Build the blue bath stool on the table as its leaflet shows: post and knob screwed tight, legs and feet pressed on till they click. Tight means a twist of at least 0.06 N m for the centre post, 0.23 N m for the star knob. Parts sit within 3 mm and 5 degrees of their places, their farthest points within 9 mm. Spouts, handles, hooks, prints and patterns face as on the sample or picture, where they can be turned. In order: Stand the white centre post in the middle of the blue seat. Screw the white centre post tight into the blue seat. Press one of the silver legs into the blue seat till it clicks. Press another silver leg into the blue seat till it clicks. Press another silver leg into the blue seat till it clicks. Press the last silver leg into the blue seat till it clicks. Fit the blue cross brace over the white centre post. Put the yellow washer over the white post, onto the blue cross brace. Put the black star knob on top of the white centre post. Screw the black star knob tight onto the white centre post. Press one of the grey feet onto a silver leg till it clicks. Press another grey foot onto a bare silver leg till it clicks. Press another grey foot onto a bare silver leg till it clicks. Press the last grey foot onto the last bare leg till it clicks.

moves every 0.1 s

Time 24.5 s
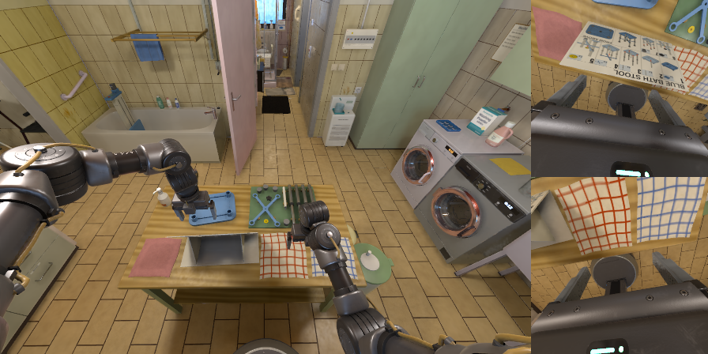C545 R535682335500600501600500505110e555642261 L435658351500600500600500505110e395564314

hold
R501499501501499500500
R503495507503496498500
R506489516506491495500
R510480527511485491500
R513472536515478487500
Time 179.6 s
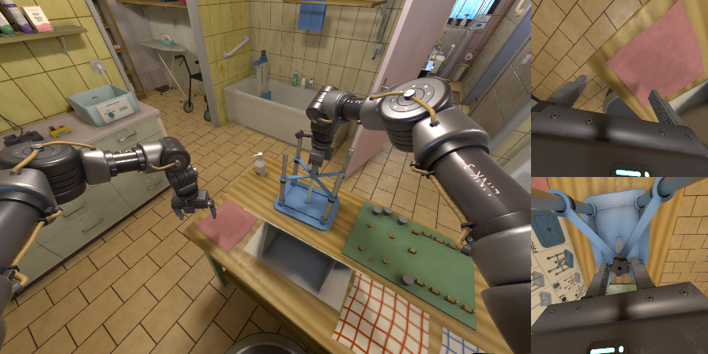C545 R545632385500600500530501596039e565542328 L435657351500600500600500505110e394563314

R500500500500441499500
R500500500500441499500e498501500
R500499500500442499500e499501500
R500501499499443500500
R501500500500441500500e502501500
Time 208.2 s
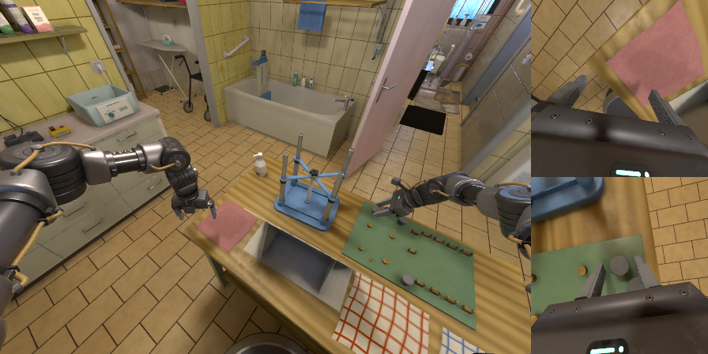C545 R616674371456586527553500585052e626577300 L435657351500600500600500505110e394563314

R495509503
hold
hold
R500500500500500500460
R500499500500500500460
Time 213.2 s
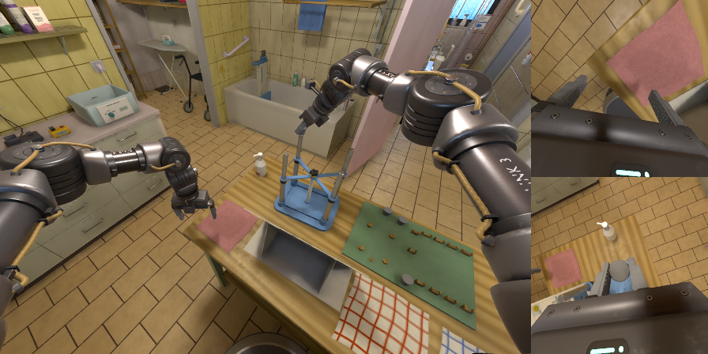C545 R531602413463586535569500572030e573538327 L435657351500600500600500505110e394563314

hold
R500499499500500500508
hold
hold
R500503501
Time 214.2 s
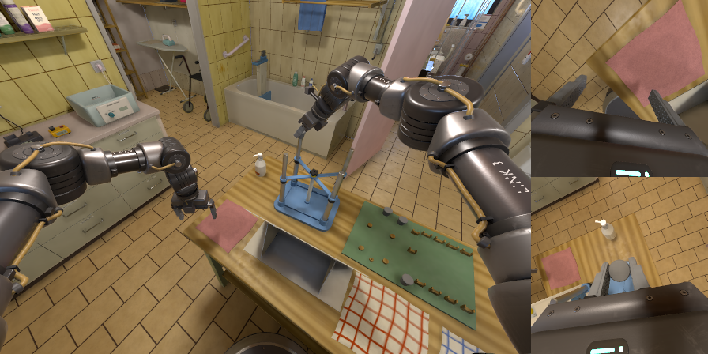C545 R531606413463586535569501572033e573541328 L435657351500600500600500505110e394563314

R500500500
hold
hold
R500505501500500500504
R500511502
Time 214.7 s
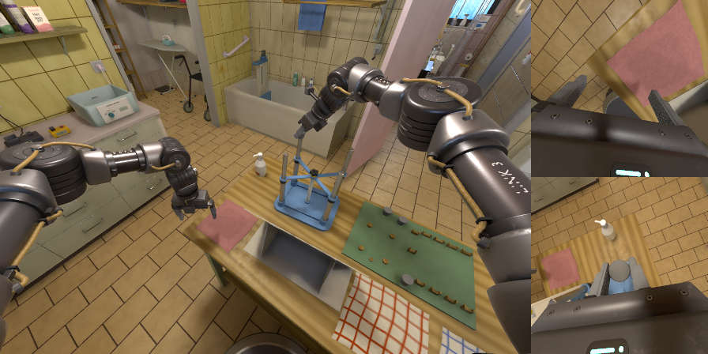C545 R530607414463586535569501572033e572541328 L435657351500600500600500505110e394563314

R500514502
R500515502
R499516503
R499518503
hold
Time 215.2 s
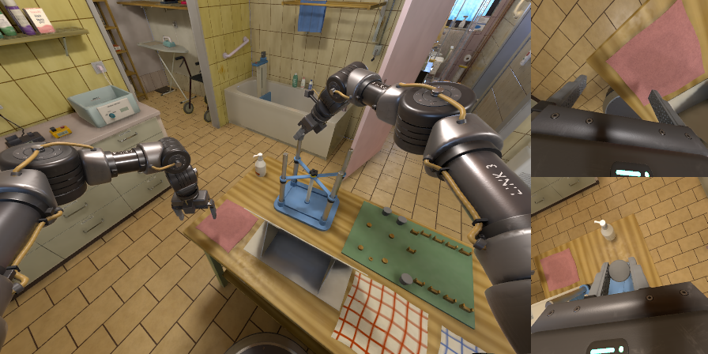C545 R530608415462585537569500572033e572543330 L435657352500600500600500505110e394564315

R499518503498500499500
hold
hold
hold
R499520503
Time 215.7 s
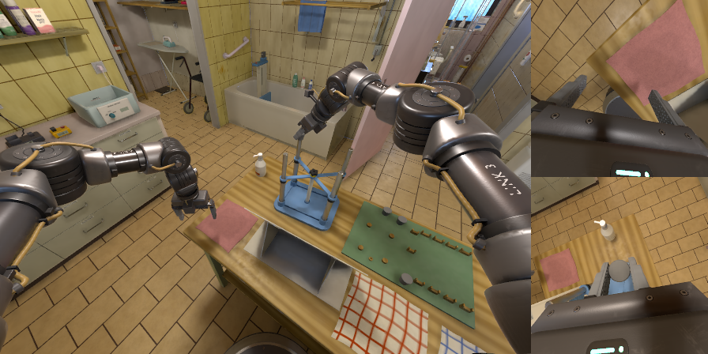C545 R531608415462585537570500572033e571543330 L435656352500600500600500505110e394564316

R499522504
R499524504
R499524504e493509501
hold
hold
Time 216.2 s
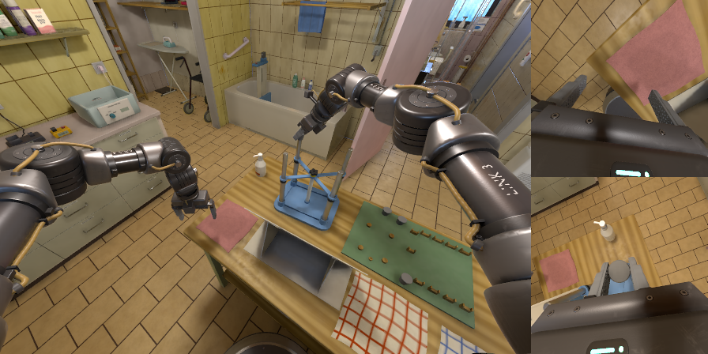C544 R530609416462585537570500572033e571543330 L435656352500600500600500505110e394564316

hold
R500515501
R501507499
R500500499
R500494499
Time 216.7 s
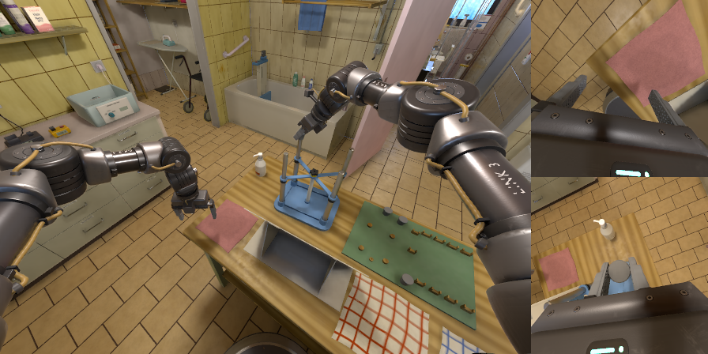C545 R531609414463586536570500572033e572542328 L435657351500600500600500505110e394563314

R500492498
hold
hold
hold
hold
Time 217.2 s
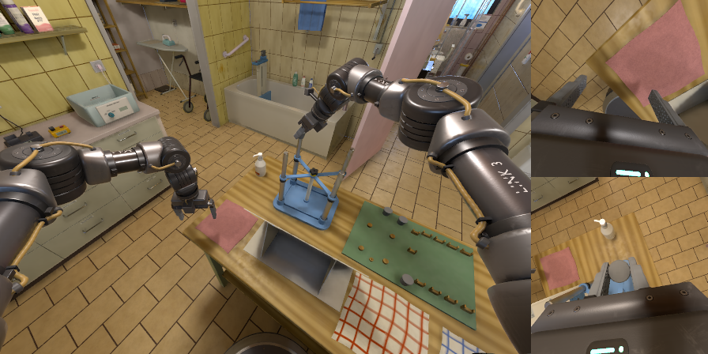C545 R531607413463586535569500572033e572541328 L435657351500600500600500505110e394563314

hold
R499501499500500500490
R500505499500500500526
R500505499
R501504498
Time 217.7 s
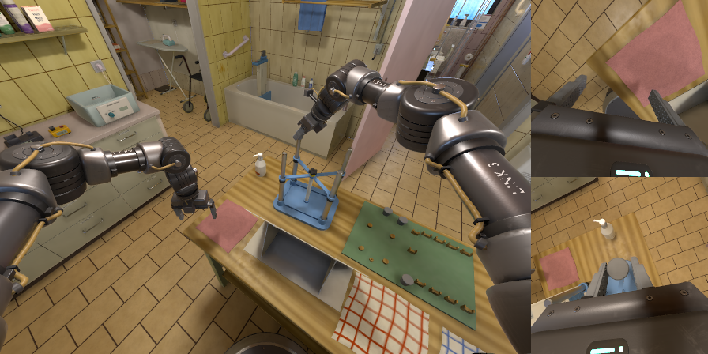C545 R531609414463586535569500572047e572541328 L435657351500600500600500505110e394563314

hold
hold
hold
R501499499
R506489495
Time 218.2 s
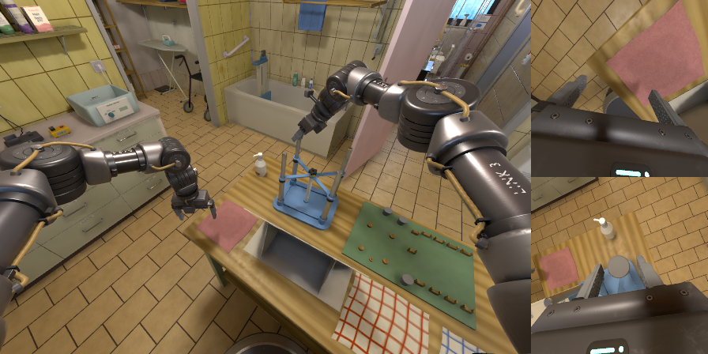C545 R531609413463586535569500572059e573541328 L435657351500600500600500505110e394563314

R513478489
R527472480
R539475472
R548480469e562482478
R551486468
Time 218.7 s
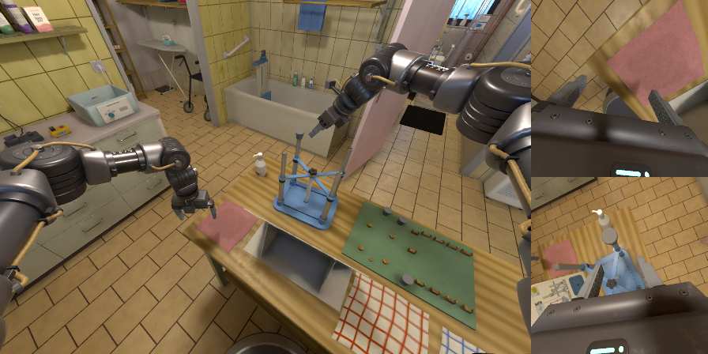C545 R544598404463586536570500572059e594533322 L435657351500600500600500505110e394563314

R552492467
R552496468
R555503469499501500500
R554511471498502499500
R554521473496506498500e535506474
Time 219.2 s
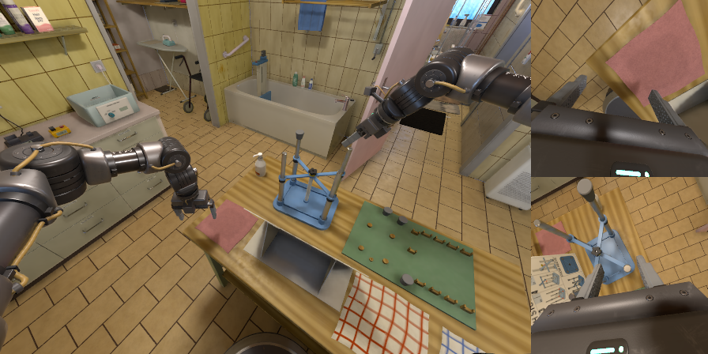C545 R572598388464587535571501570059e619533308 L435657351500600500600500505110e394563314

R553528475494511497500
R551534478492514496500
R548538480491516495494
R546541483491516495500
R544544483491516495500
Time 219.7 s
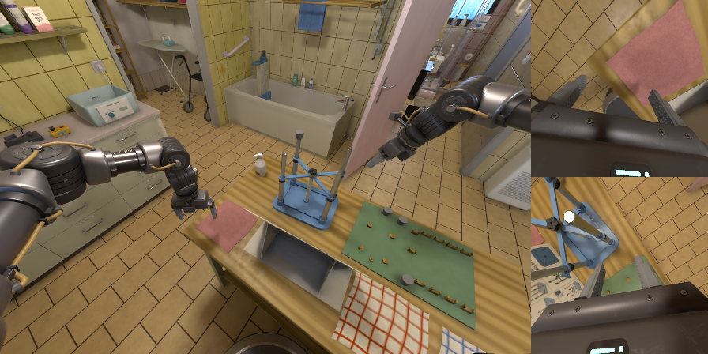C545 R594613378477592531585503553053e630539300 L435657351500600500600500505110e394563314

R542546485492516495500
R541548486492516495500e502516500
R540549487492516495500
R539549487492515495500
R537550488493512496500
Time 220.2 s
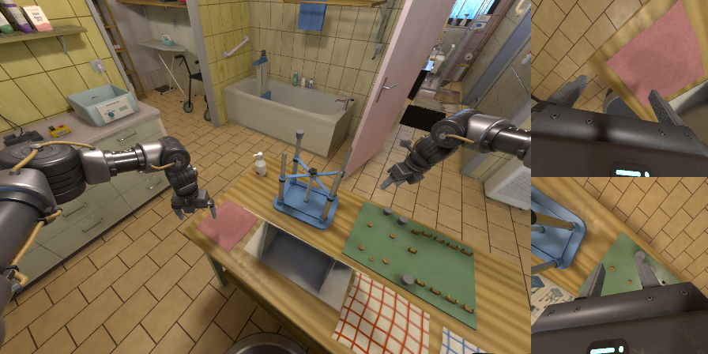C545 R614636372492597522596502529053e631547300 L435656351500600500600500505110e394563314

R536551489495509497500
R531550492498505498500
R526547494
R516540498
R509532500
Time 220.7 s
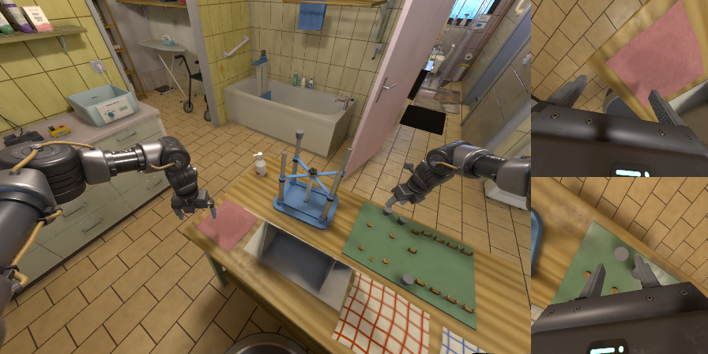C545 R628661368496598518598500521053e629561301 L435656351500600500600500505110e394563314

R503519501
hold
hold
hold
hold
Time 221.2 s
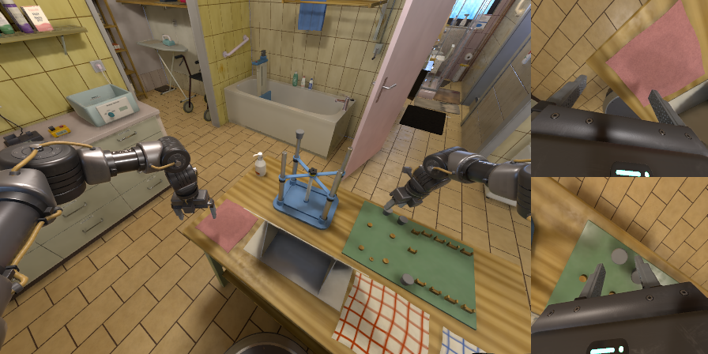C545 R629664368496598518598500521053e627564302 L435656351500600500600500505110e394563314

R499509503
R499519505
R499524505499500500500
R499522504
R499519503
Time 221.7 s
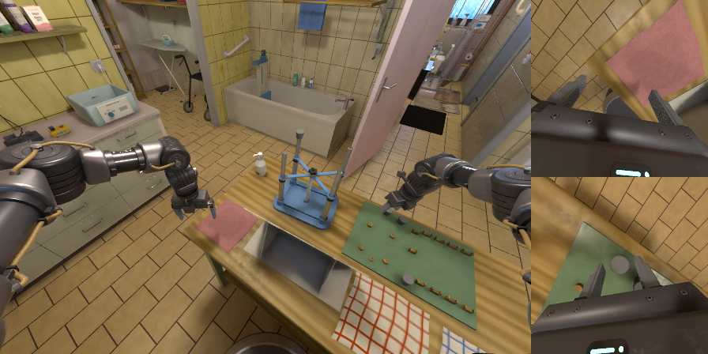C545 R628673370496598517598500521053e622570305 L435656351500600500600500505110e394563314

R499516503
R500510501
hold
R500501500
R500500500500500500497
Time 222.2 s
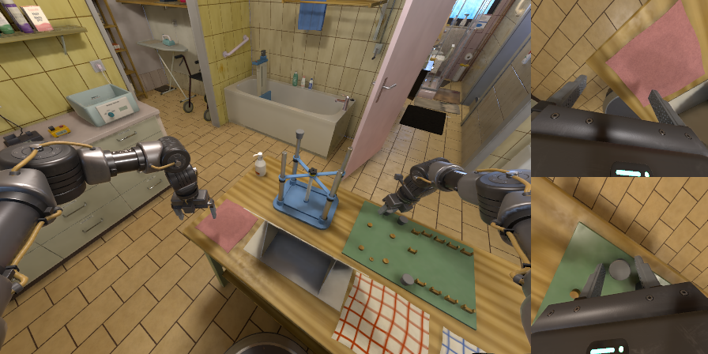C545 R628677371496598517598500521053e619574307 L435656351500600500600500505110e394563314

hold
R500499500
R500499500500500500497
hold
R500500500500500500497
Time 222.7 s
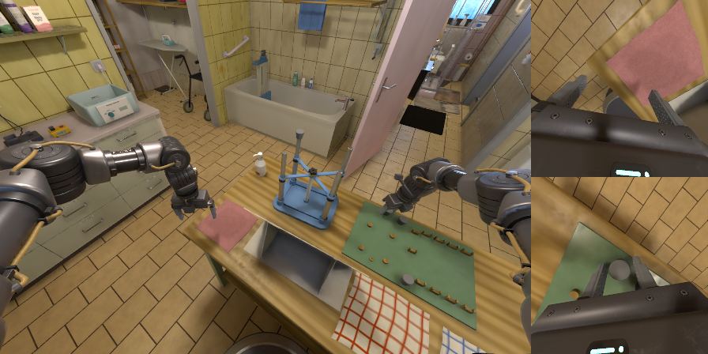C545 R628676371496598517598500521044e619574307 L435656351500600500600500505110e394563314

hold
R499500500500500500497
Re499496500
R500499500501500500497
hold
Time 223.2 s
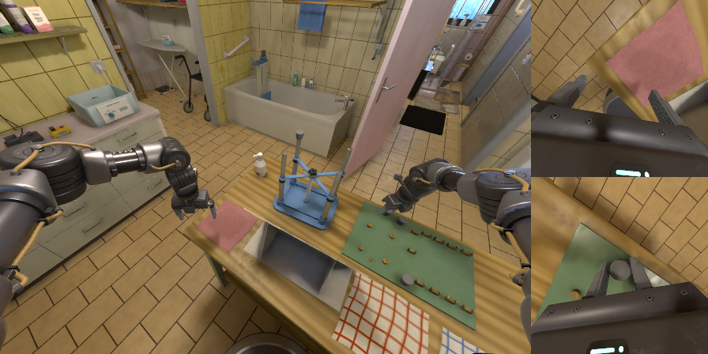C545 R628677371496598518598500521038e619574307 L435657351500600500600500505110e394563314

R500500499500500500497
hold
R500500500500500500497
hold
R500500500500500500497
hold
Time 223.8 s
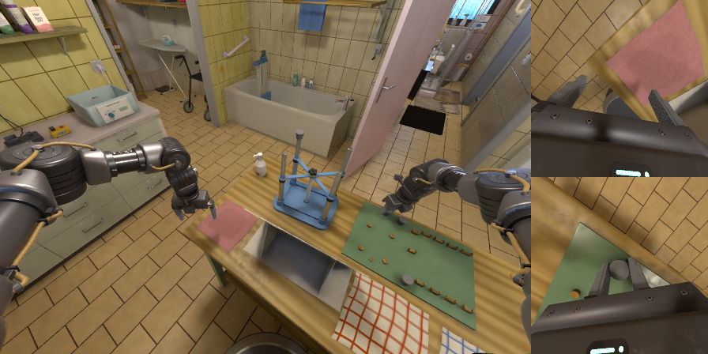C545 R628677371496598518598500521032e619574307 L435657351500600500600500505110e394563314

hold
R500500500500500500497
hold
R500498500
R500489500
R499477500
R493465498
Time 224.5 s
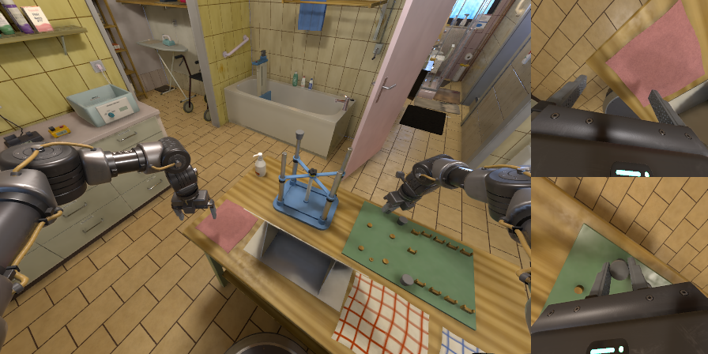C545 R628672371496598518598500521030e621571306 L435657351500600500600500505110e394563314

R485459497
R475455497
R467455499
R461455500500501500500e503469501
R459456501e497472504 Le499499500
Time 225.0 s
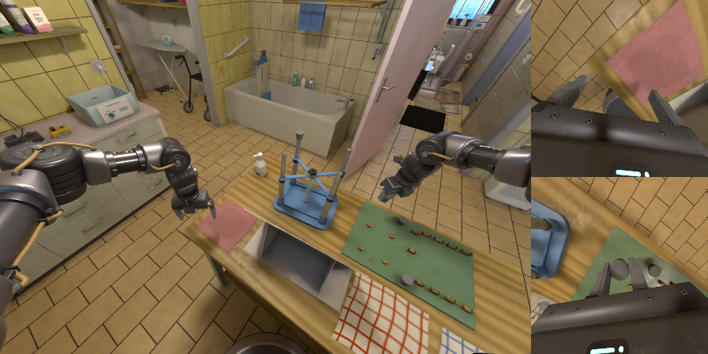C545 R614651370497598518598500520030e627557303 L435657351500600500600500505110e394564314

R457458502e494474507
R456459502
R456459503
R455461502499501500500
R454461503
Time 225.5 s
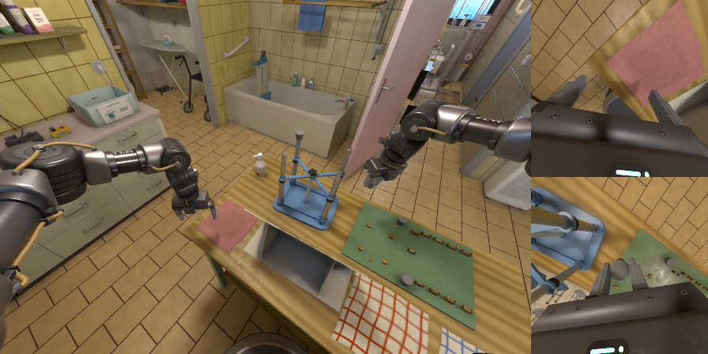C545 R592631371497598518598500519030e623546307 L435657351500600500600500505110e394563314

R453462504
R452464504e474476515
R451465504e469470515
R451467505500501500500e465468515
R449467506e462468514
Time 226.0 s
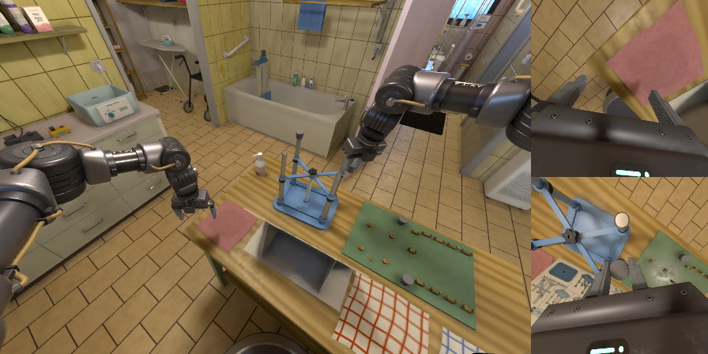C545 R572615373497598518598500519030e610533314 L435657351500600500600500505110e394563314

R448470507e460473513
R447472507e457478513
R447475508499501501500e455482512
R445476509e450479510
R445478510e447481508
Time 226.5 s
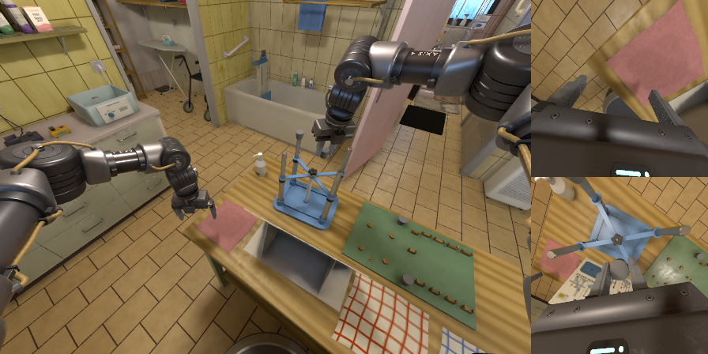C545 R543601377497599517599500517030e588522320 L435657351500600500600500505110e394563314

R445480509501500500500
R448484509
R451488509
R456495508
R463502506
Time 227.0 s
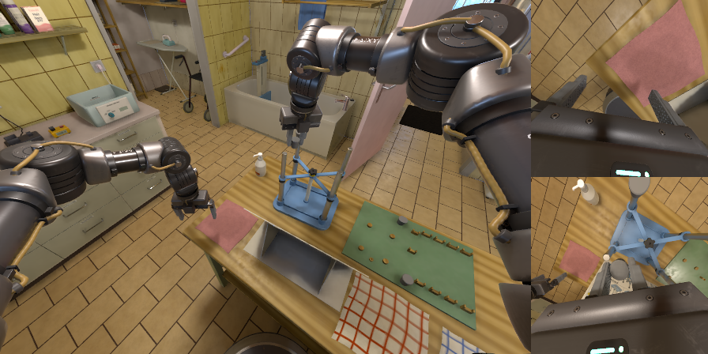C545 R520595382497598517599500517030e564519323 L435657351500600500600500505110e394563314

R475511504
R488517502
R497514501
hold
R500501500
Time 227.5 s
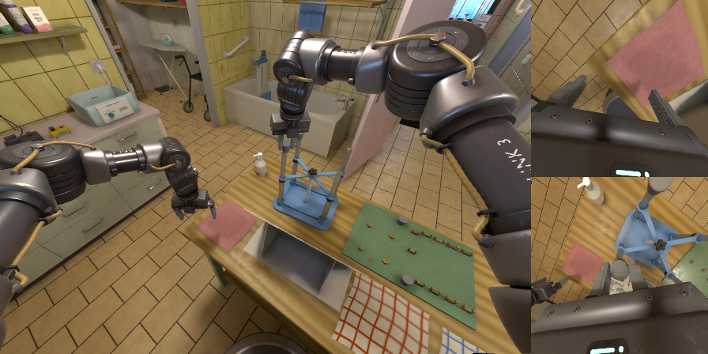C545 R515600383497598518599500517030e557523324 L435657351500600500600500505110e394563314

hold
hold
R499503500
R498506501
R497509501
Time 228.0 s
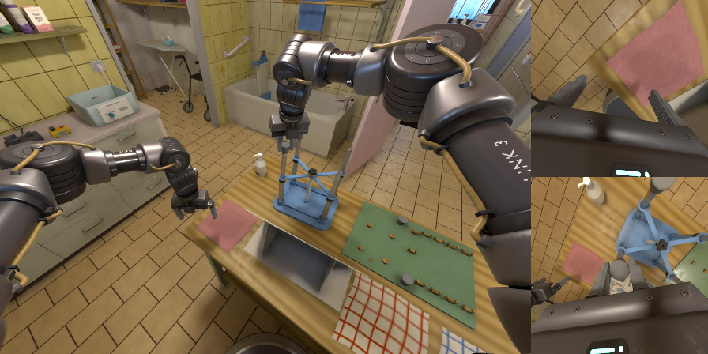C545 R514602383497598518599500517031e556524324 L435657351500600500600500505110e394563314

R498509501
R499511500500501500500
R500512500e499504501
R500510499499500500507
hold
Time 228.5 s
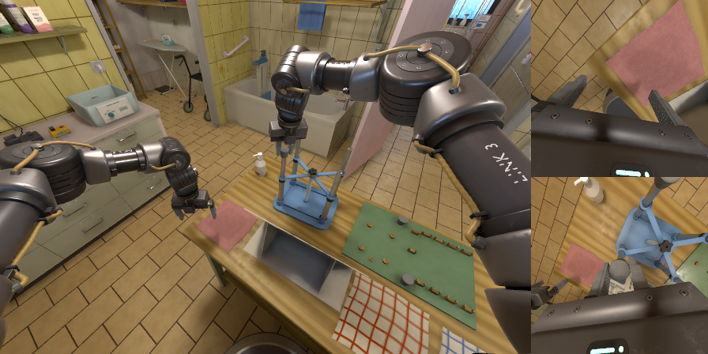C545 R514606383497598517599500516032e555526325 L435657351500600500600500505110e394563314

R500500499
R500500499500500500507
hold
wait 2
R500504500500500500504
R500508500
